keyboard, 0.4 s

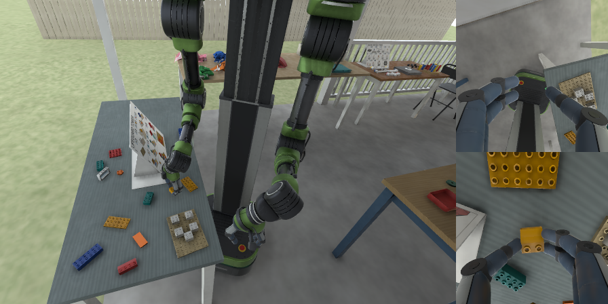R -199 832 684, -1 100 -1, 73 0 -69, 26, tips 0 -21 144, 12 22 146, -12 21 147. L 103 657 345, 0 100 0, -100 0 6, 37, tips 0 28 145, 12 -27 147, -12 -27 147. Base. Camera 879, 5 65 76, 100 -8 0

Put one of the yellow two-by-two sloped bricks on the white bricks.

R> d43 r9 s70 k10 e28 l4 x15 L> x1
